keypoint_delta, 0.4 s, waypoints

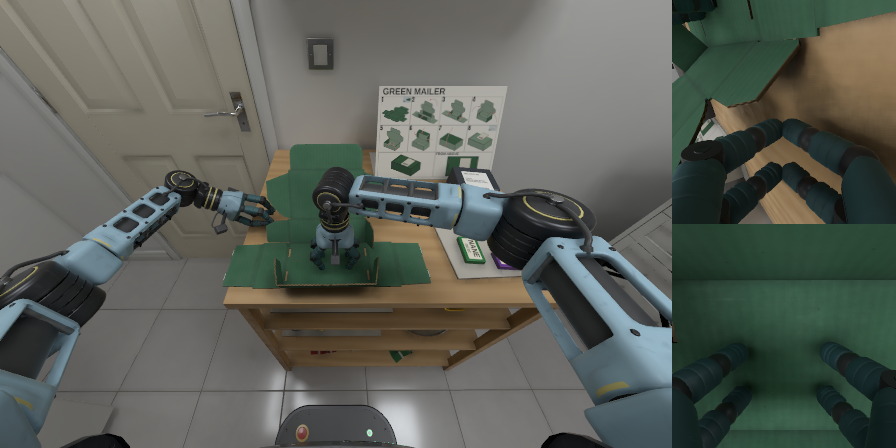R -2 485 328, 0 100 0, -100 0 -2, 50, tips 18 -33 131, 19 33 131, -19 33 131, -19 -33 131. L -194 468 465, 82 56 13, -57 81 16, 0, tips 19 5 131, 19 -8 130, -19 -8 130, -19 6 130. Base. Head 0 47. Camera 502, 0 73 68, 100 0 0

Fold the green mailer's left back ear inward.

R501508499485499501515499502t501502500i500497501m500500500r500498500 L502499478499502501500502500t500498499i500503499m500502499r500498499 E501500
